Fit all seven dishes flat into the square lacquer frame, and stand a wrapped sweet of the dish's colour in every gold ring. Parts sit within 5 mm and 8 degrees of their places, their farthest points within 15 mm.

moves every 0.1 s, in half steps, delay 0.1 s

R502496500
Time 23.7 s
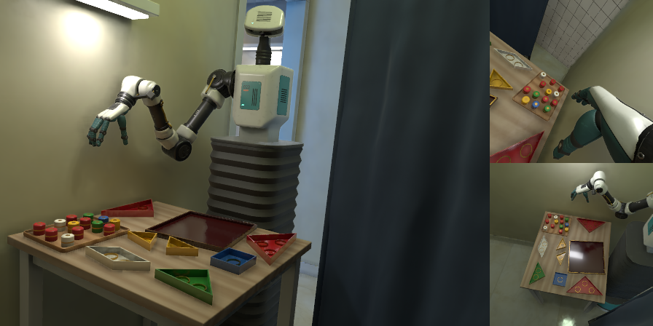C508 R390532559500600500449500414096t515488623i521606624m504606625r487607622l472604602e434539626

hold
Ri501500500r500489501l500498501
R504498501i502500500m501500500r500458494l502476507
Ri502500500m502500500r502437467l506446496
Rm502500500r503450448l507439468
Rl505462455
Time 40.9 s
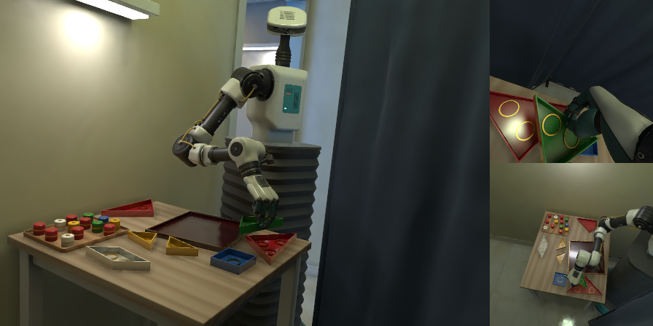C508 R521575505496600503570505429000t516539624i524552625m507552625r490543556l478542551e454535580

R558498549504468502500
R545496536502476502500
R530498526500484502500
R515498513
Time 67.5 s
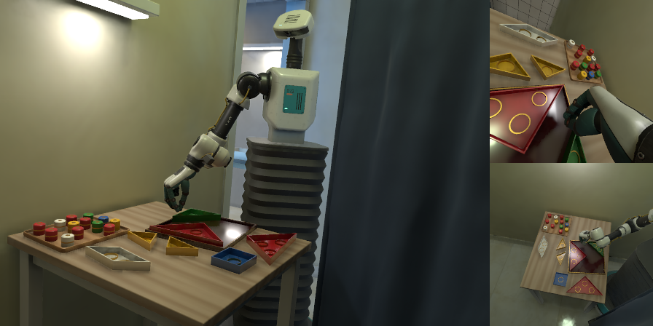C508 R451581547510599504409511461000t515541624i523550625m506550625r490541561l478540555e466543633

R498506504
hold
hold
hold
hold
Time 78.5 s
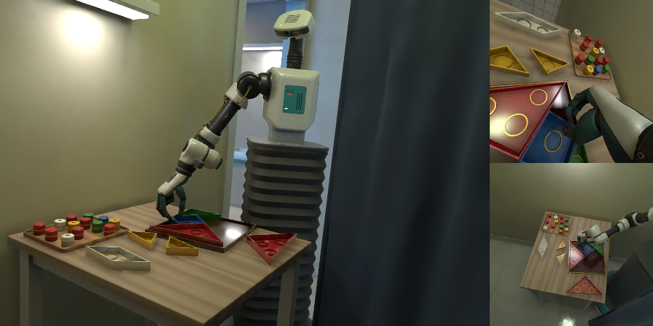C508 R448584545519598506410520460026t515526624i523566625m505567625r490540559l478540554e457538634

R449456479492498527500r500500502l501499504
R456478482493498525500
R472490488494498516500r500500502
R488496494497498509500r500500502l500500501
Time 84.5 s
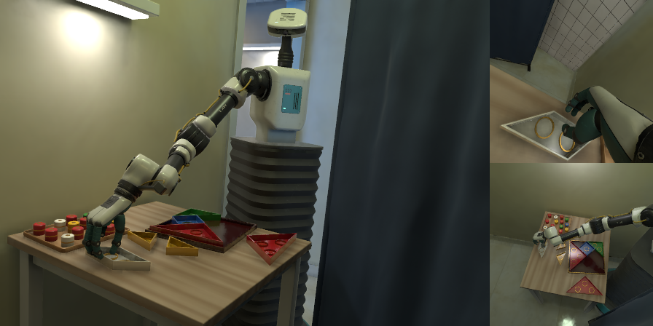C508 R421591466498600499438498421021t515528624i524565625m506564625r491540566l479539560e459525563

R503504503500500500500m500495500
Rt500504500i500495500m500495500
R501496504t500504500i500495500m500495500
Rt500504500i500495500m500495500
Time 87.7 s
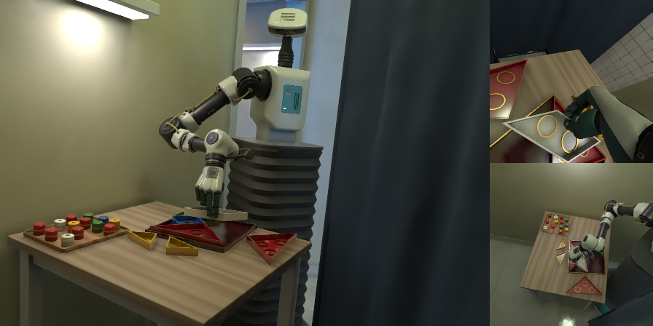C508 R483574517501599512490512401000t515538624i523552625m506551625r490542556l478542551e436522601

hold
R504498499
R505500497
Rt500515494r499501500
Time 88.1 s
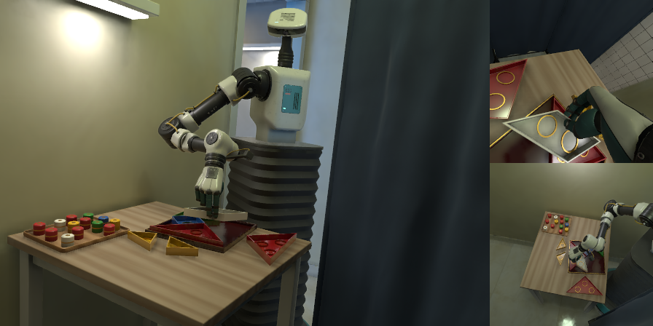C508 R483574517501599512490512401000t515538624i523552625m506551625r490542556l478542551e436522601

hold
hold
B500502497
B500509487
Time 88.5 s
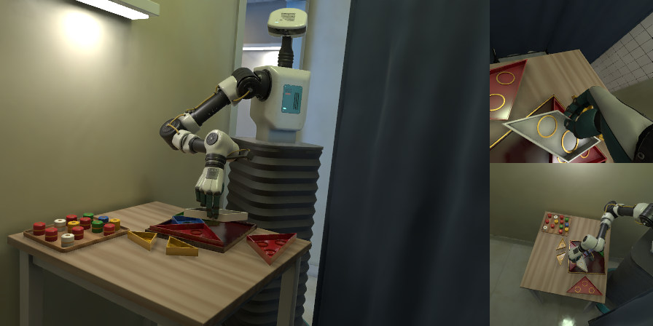C508 R483575517501599512490512401000t515538624i523552625m506551625r490543556l478542551e437523601

B500520471
B500531454
B501540441
R509494503 B501545434
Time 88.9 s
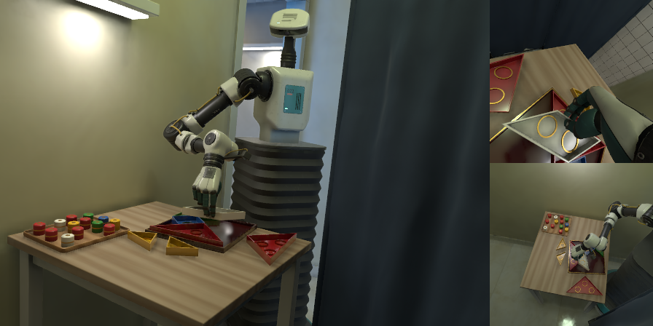C508 R480575524502599512483512402000t515538624i523552625m506551625r490543556l478542551e442524612

B501546433
B501544437
B502538445
B501527459
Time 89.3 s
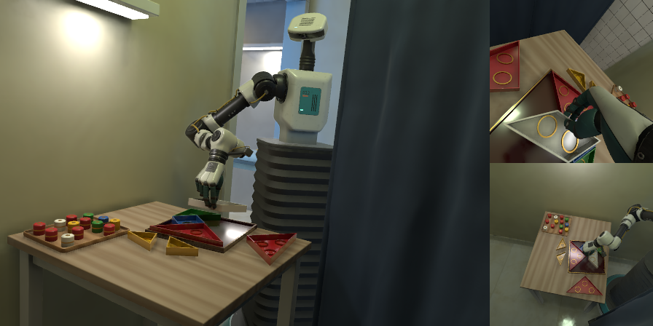C508 R480574546504599511464512407000t515538624i523552625m506551625r490543556l478542551e458523638

B500516474
hold
hold
hold
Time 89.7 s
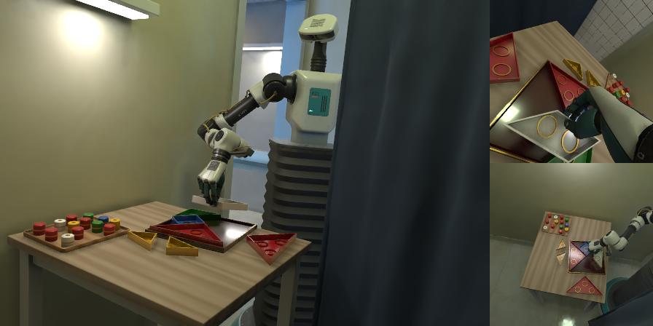C508 R480574553505599511456512411000t515538624i523552625m506551625r490543556l478542551e465522648

hold
hold
hold
hold
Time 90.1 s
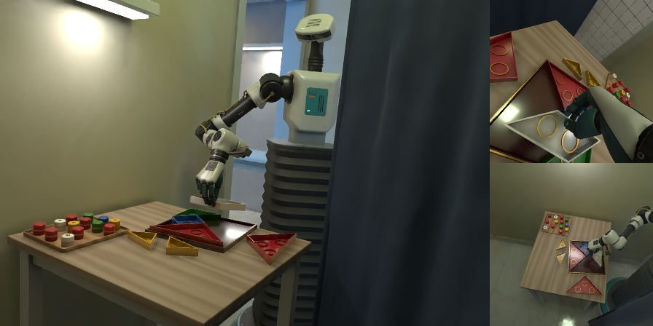C508 R479575553505599511457512411000t515538624i523552625m506551625r490543556l478542551e465523648

hold
hold
R514500503502496499500
R529502504503492498500
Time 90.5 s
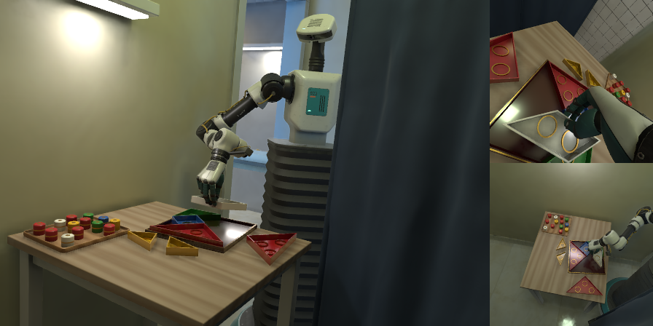C508 R480575553505599511456512411000t515538624i523552625m506551625r490543556l478542551e465523648

R543516507503488498500
R547532509505486497500
R535538508505490497500
R518532502502494499500t499515494
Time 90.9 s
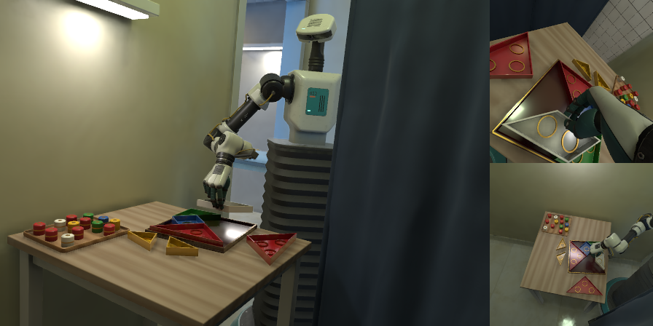C508 R488580555506599514465516408000t515538624i523552625m506551625r490543556l478542551e479535650

R506518498
R502506499
hold
hold
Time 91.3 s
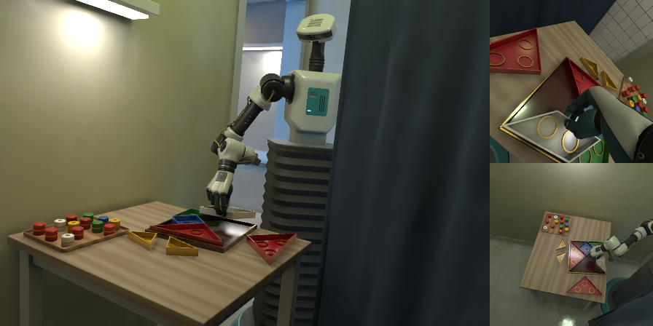C508 R489583555506599515466516407000t514538624i523552625m506552625r490543556l478542551e482537651

hold
hold
R503500498503502501500
R502506499503504501500
R503514501
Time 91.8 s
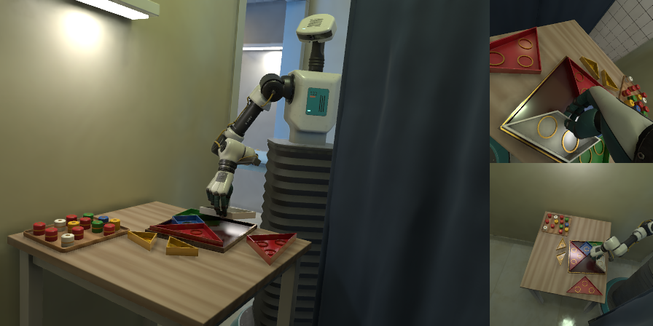C508 R489584555506599515465517408000t514538624i523552625m506552625r490543556l478542551e483537651

R503520501
R496516501
R490510500
R493514500
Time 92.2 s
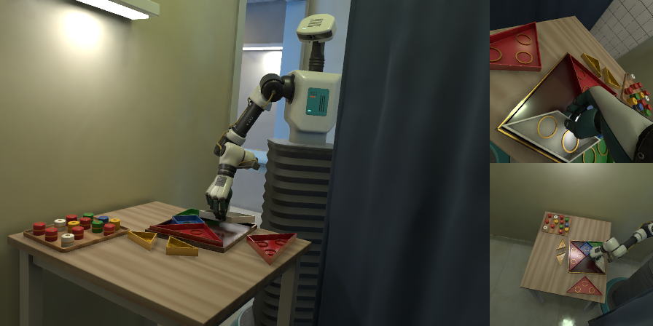C508 R488588556506599515465517408000t514538624i523552625m506552625r490543556l478542551e485539651

R500520500
R506516501
R507506503
R507500503
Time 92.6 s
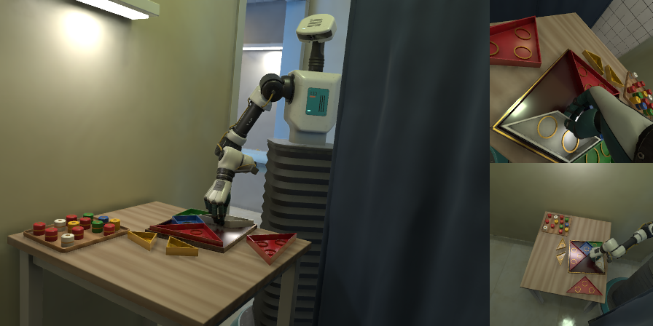C508 R488591556506599516465517408000t514538624i523552625m506552625r490543556l478542551e486539652

hold
R502498499
hold
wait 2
Rt500507498i500497499m500497499
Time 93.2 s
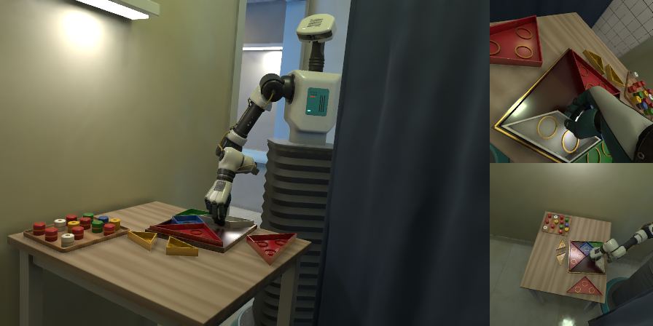C508 R488592556506599516465517408000t514538624i523552625m506552625r490543556l478542551e487540652

R502496499t500501500i500499500m500499500
Rt500498500i500502500m500502500
R502494499t500496500i500504500m500504500
R503482501t500490500i500513500m500513500r500499502l500499501
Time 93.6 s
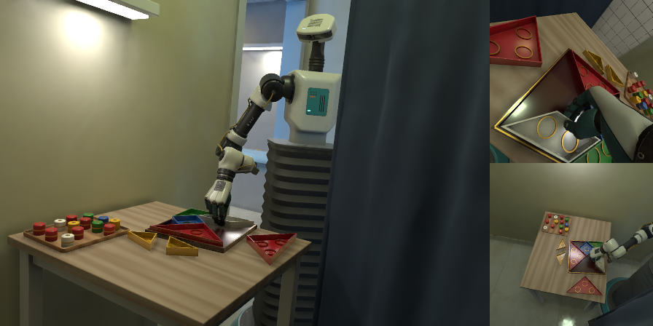C508 R488592556506599516465517408002t514536624i523553625m506553625r490543556l478542551e487540652

R502466496t500488500i500515500m500514500r500500504l501497503
R496450481500498500500t501493500i500511500r500499504l500499504
R489440459498492501500l501499503
R476448434497486502500i500501500r501497504l501499505
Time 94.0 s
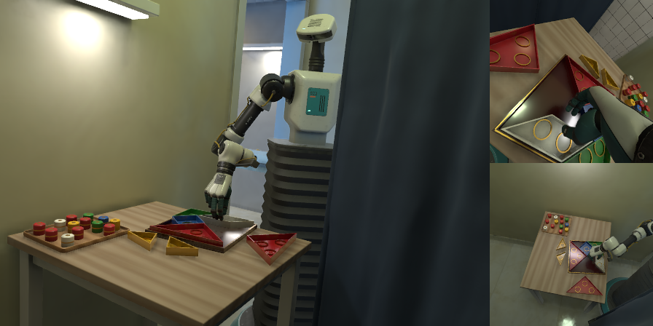C508 R487584554506599515466516408027t515525624i524568625m506567625r490542560l478540554e483537650

R469462412497482502500r500498504
R465480400496482501500r500499505l500500504
R466490397496480501500r500500502
R464496398494480502500r500500502
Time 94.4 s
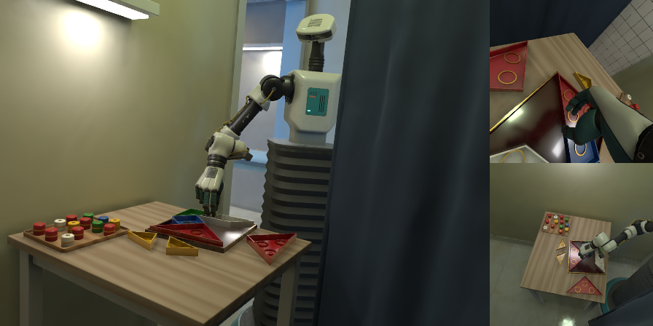C508 R480578536504599513477514404027t515526624i524568625m506568625r490540565l478539559e477535635

R465498400494480502500
R465498400494480502500
R464498398494480502500
R464502401494480502500
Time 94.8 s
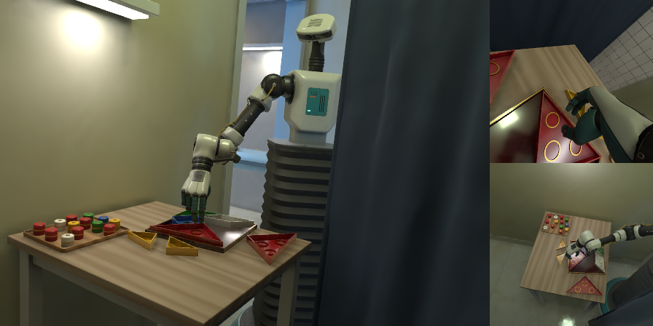C508 R472577514501599510492510401027t515526624i524568625m506568625r490540566l478539560e482536615

R465508403494480502500
R470520418494484502500
R477530435494486502500
R485536457497490502500
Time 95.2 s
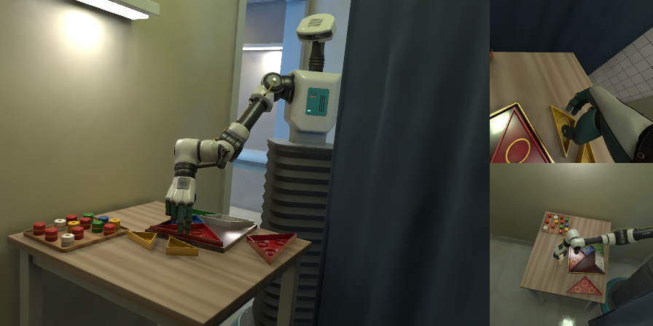C508 R465581495500600507505507400027t515526624i524568625m506568625r490540566l478539560e489530593

R493534476
R499526491498498501500
R500510500
hold
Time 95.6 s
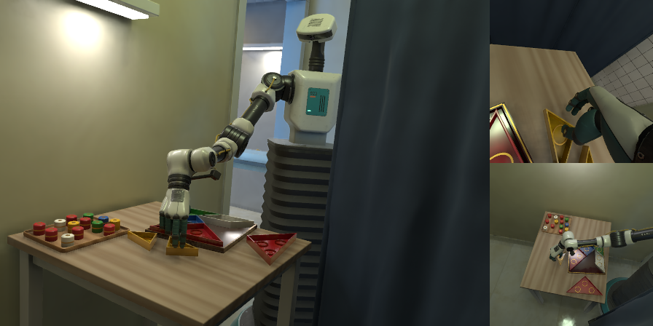C508 R463588490500600506509506401027t515526624i524568625m506568625r490540566l478539560e493523582

hold
hold
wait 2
R503496505
R502494506
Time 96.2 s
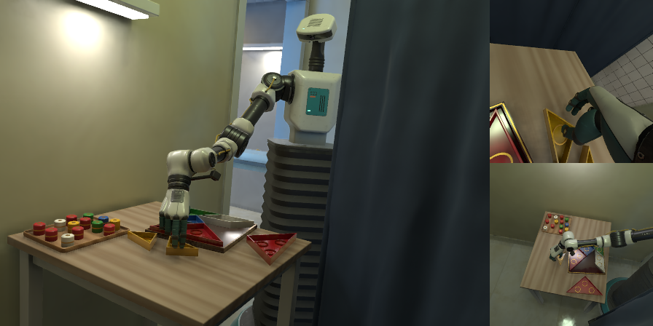C508 R463588490499600506509506401027t515526624i524568625m506568625r490540566l478539560e493524582

R502494506
hold
hold
hold
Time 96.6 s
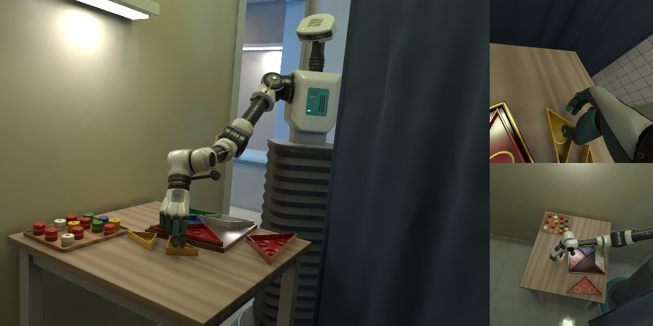C508 R463587490499600506509506401027t515526624i524568625m506568625r490540566l478539560e493524583

R502510503t500505500i500495500m501495500
R501524504
R502524503i500495500m500495500
R504514502t500504500i500495500m500495500
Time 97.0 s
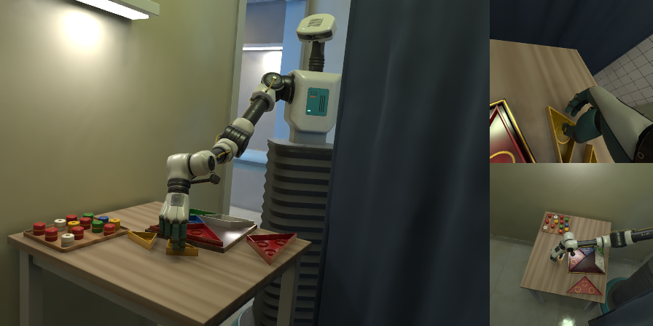C508 R463591490499600506509506401019t515530624i524564625m507563625r490540566l478539560e493524582

R504504502t500504500i500495500m500495500
Rt500504500i500495500m500495500
R501496504t500504500i500495500m500495500
Rt500504500i500495500m500495500
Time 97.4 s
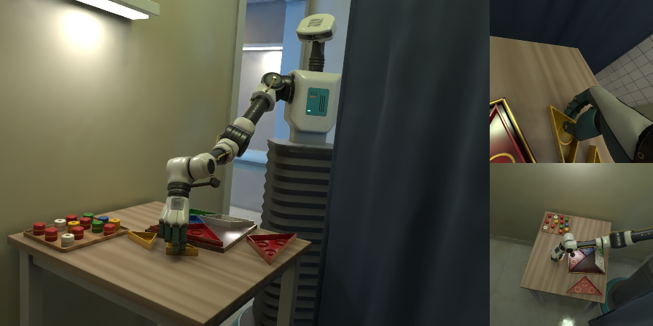C508 R463593490499600506509506401009t515534624i524558626m506558625r490540566l478539560e494523580

Rt500504500i500494500m500495500
Rt500504500i500495500m500495500
Rm500499500
R502492503t500505498i499498498m500498498r500500499
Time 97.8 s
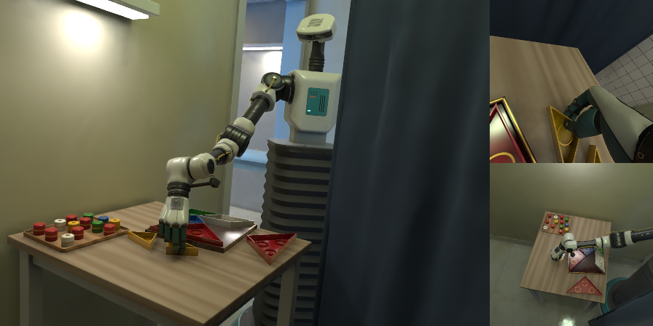C508 R463593490499600506509506401001t515537625i524553626m507553626r490540566l478539560e494523580

R502480503t501510496i499496497m499496497r500500497l501500498
R502464503t501513495i498494497m499494497
R506444508500498500500r500500497l501501497
R508434519500496500500r500500497
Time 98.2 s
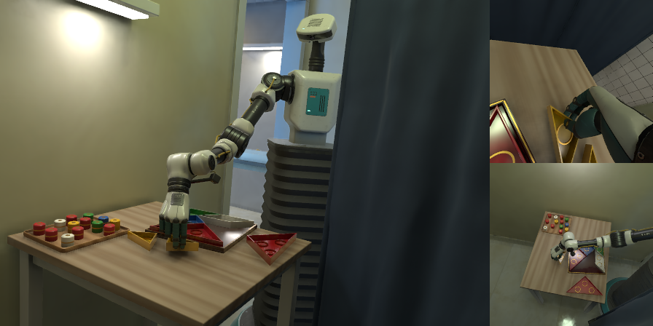C508 R463589490499600506509506401000t515539624i524553625m506552625r490540564l479539558e493524582

R515442543500494500500r500500497l501500498
R522456567500490500500r500500497l500500498
R530472589500488500500
R535484600500486500500r500501497l500500498
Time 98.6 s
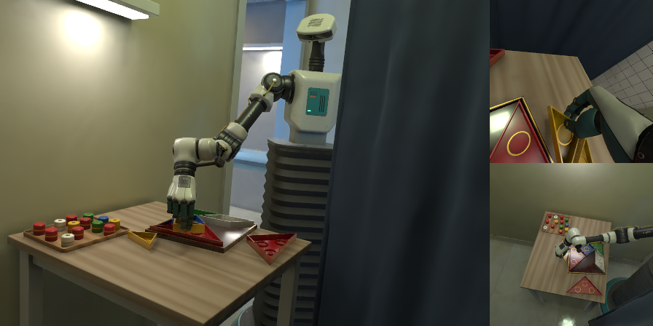C508 R466578501498600505514506401000t515539624i523552625m506552625r490540560l479540555e486530595

R538492608502484499500
R539496609502484499500r500501498l500501498
R540498611502484499500
R540500611501484497500
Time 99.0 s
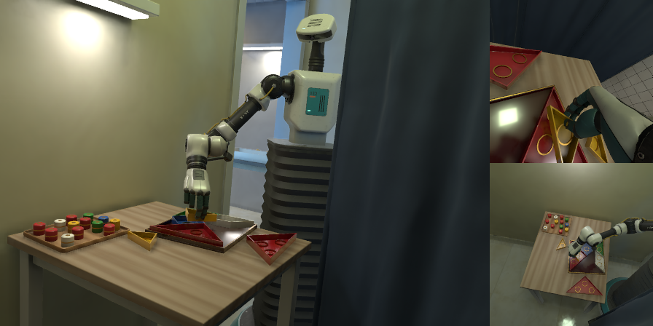C508 R474577525497600505526506404000t515538624i523552625m506552625r490541558l478541552e469528626

R538504605501484497500r500501499l500501498
R535512597502484499500
R530520579502488499500
R521524551502492499500r499501499
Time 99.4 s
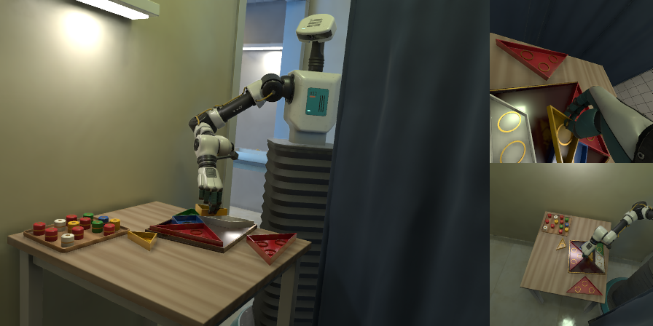C508 R481579544497600505536506407000t515538624i523552625m506552625r490542557l478542551e458515639

R511520526
R506510508502498499500
hold
hold
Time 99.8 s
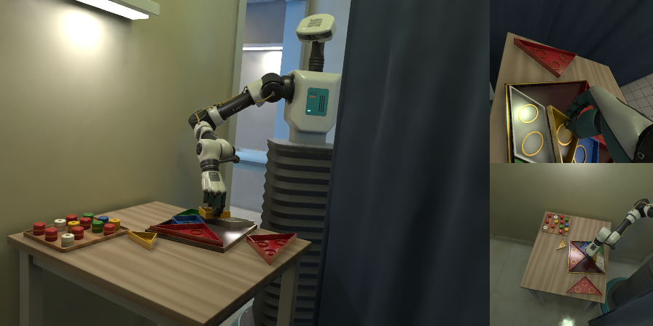C508 R483583549498600505538506408000t515538624i523552625m506552625r490542556l478542551e457512644

hold
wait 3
R502498496
hold
hold
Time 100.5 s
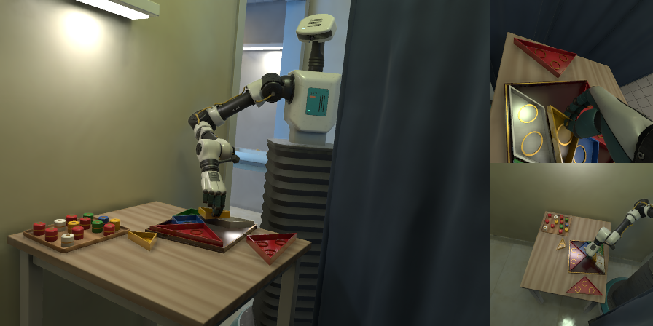C508 R483583549498600506538506408000t515538624i523552625m506552625r490542556l478542551e457513644

R502498499
hold
hold
R503504498503498505500
R505510497506498508500
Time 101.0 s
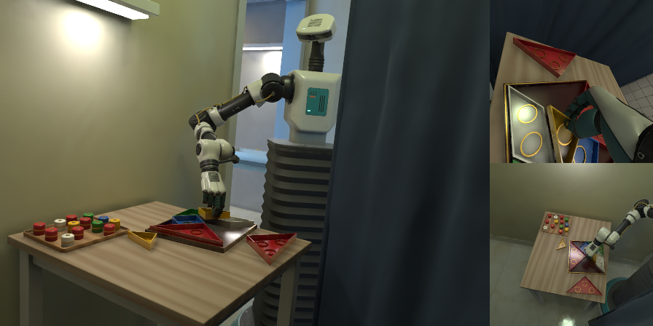C508 R483583549497600506538507408000t515538624i523552625m506552625r490542556l478542551e457513644

R508516497505498507500
R506520498
R503528501
R502530499
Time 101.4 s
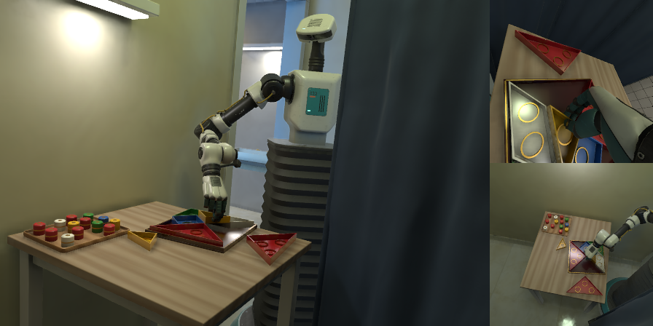C508 R483587548494599508539510409000t515538624i523552625m506552625r490542556l478542551e464522644

R502520499
R501508497
hold
R502500499
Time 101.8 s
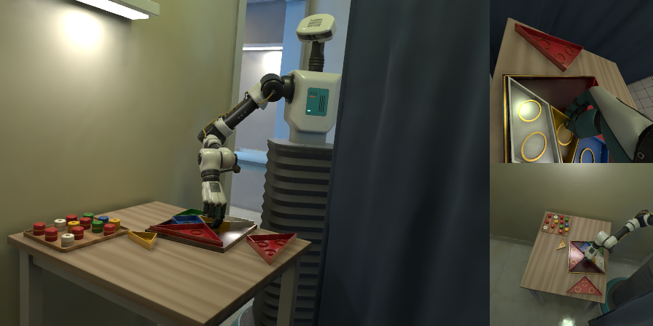C508 R483591548494599508539510409000t515538624i523552625m506552625r490542556l478542551e468527644

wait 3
R502496499t500506498i500497499m500497499
Rt500499500i500499500m500499500
Rt500498500i500502500m500502500
R502494499t500496500i500504500m500504500
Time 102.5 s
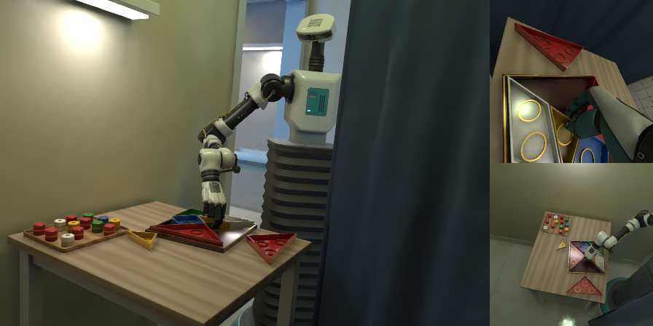C508 R483592548494599508539510409001t515537624i524553626m506553626r490542556l478542551e468527644

R504480499t500490500i500513500m500513500r500499502l500499501
R508464497501498502500t500488500i500514500m500514500r501497503l501498505
R524446486501492502500t500493500r500499506l500499504
R547438473503484501500r500499504l501498504
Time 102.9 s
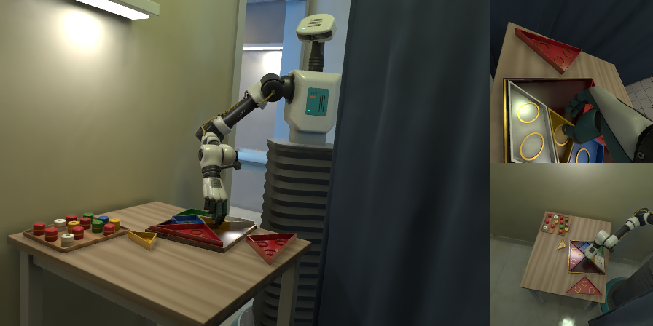C508 R484587548493599509540511409024t515526624i524565625m506566625r490540559l478540553e466524643

R571450456504474499500r500500503l501499504
R591470445506466501500r500500502l501499504
R601486438506464501500r500500502
R603494439504462502500r500500502
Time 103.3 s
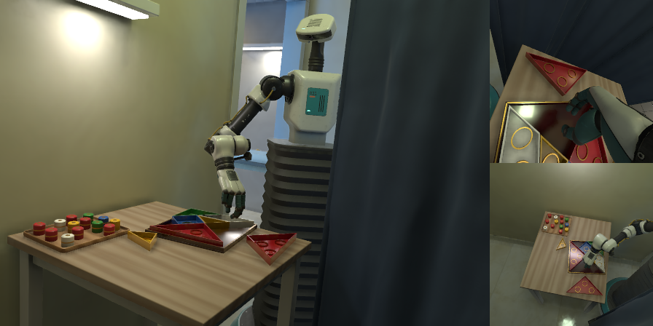C508 R499578538491599510557513419027t515526624i523568625m506568625r490540563l479539558e477535633

R602498440505462504500r500500502l500500501
R600498441505462504500r500500502
R600500441505464504500
R598506445504464502500
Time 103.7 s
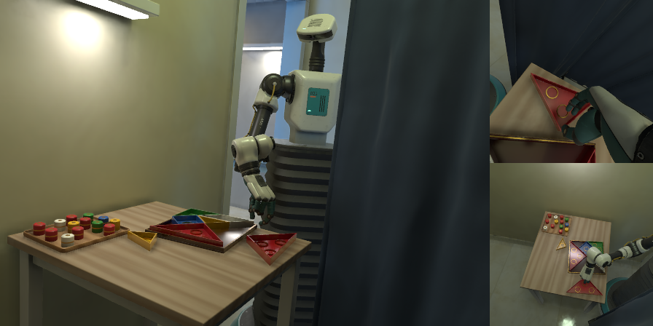C508 R520578525486599510577517438027t515526624i523568625m506568625r490540565l479539559e508547612

R590520450502466503500
R577534457502470503500
R552540474501480502500
R527536486
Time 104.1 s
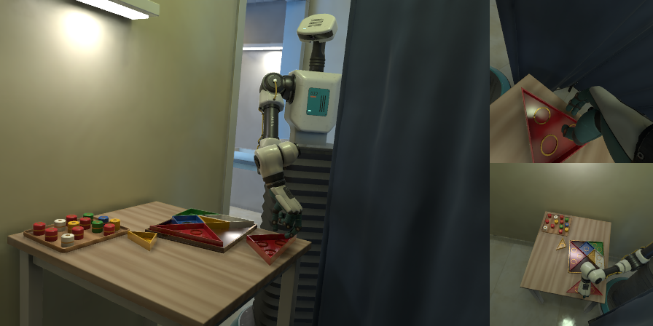C508 R537584515482598509589520458027t515526624i523568625m506568625r490540566l479539560e529543596

R509520499498498501500
R503506501
hold
hold
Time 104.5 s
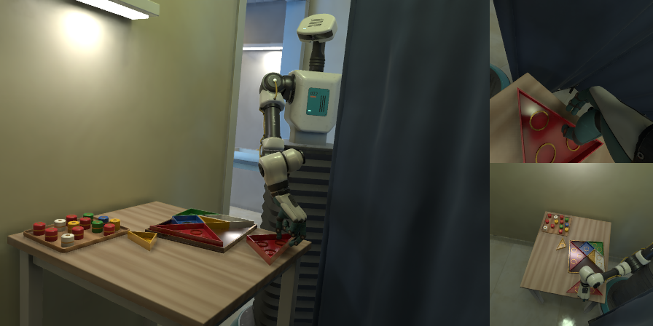C508 R539588514481598509589521460027t515526624i523568625m506568625r490540566l479539560e532542595

R501496502
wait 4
R501496504
hold
hold
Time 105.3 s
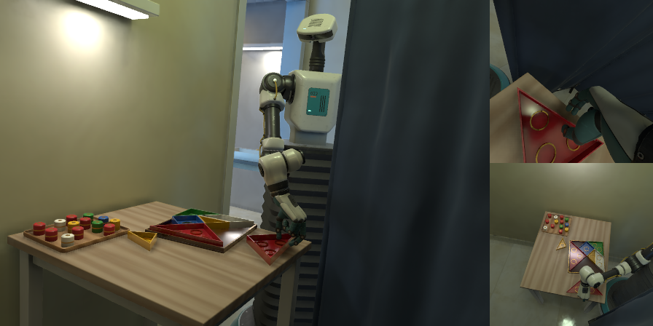C508 R539588514481598508589521460027t515526624i523568625m506568625r490540566l479539560e532542595

hold
R499508503t500505500i500495500m500495500
R498516504499500498500
R499518503i500495500m500495500
R501512502t500504500i500495500m500495500
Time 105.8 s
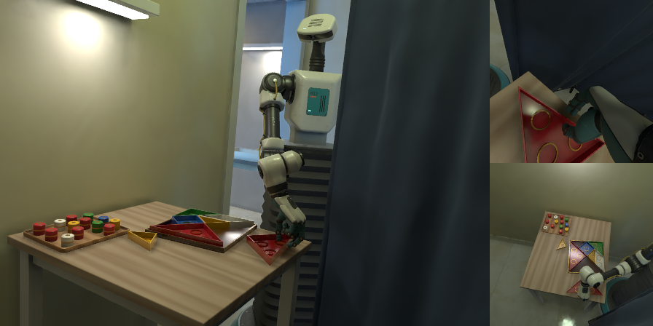C508 R539590514482598508589520460020t515529624i524564625m506564625r490540566l479539560e531542595

R503506501i500495500m500495500
Rt500504500i500495500m500495500
Rt500504500i500495500m500495500
Rt500504500i500495500m500495500
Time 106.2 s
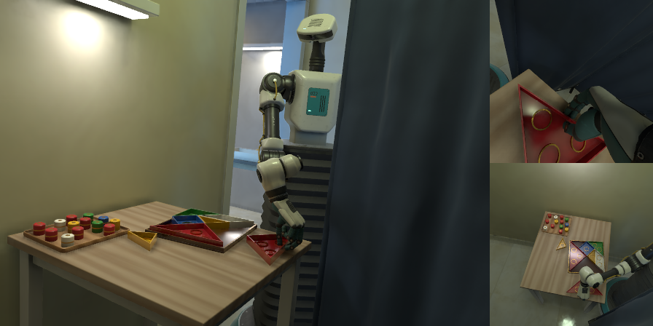C508 R538593514482598508589520460010t515533624i524559625m506559625r490540566l479539560e531542595

Rt500504500i500495500m500495500
Rt500504500i500494500m500495500
Rt500504500m500498500
Rt500506498i499497498m500497498
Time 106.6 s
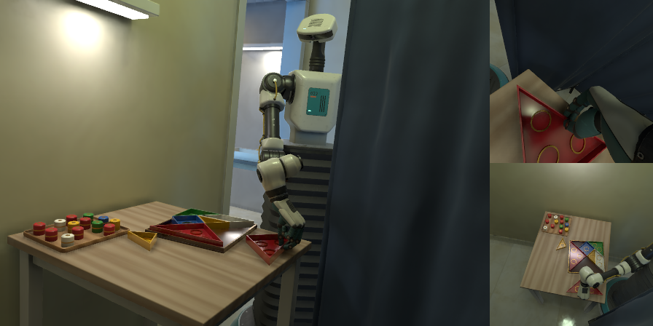C508 R539592514482598508589520460001t515537625i524553626m506553626r490540566l479539560e531542596

R501494502t501514495i498495497m499494496r500500497l501500498
R501490502t502519492i498492496m499492495
R501478502r500500497l501501497
R501464502t502518493i498490496m499491496r500500497l501500497
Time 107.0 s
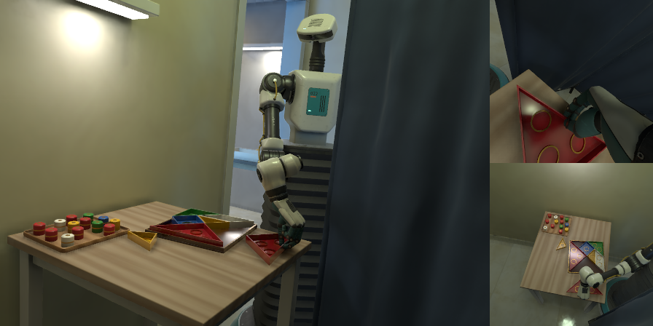C508 R538592514482598508589520460000t515539624i524553625m506553625r490540564l479539558e531542596

R496448505r500500497l501500497
R486436512m500491496r500500497l500500498
R458442527500498500500r500500497l500500498
R429456542
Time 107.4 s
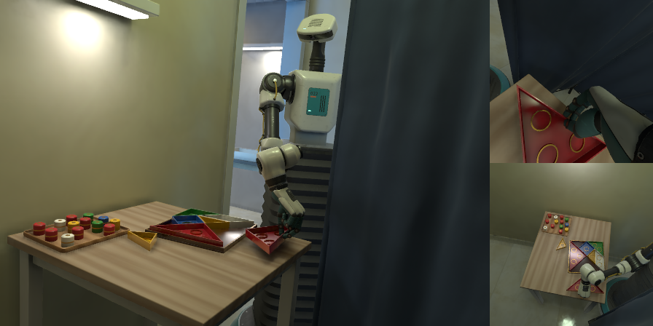C508 R536581516482598508590519460000t515538624i524552625m506552625r490540560l479539554e527543597

R410474550501498502500r500501498l500501498
R408488554501498502500
R411500551502496499500
R422506546i497492497r499501499l500501499
